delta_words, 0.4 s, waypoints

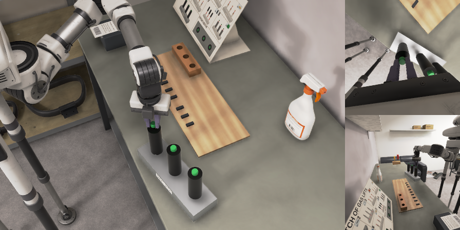R -104 1002 775, -1 100 1, 98 1 -18, 17. Base. Camera 1209, -3 78 63, 100 4 0

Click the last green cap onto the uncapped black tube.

R down 19 tipaway 0 close 17 B500500500
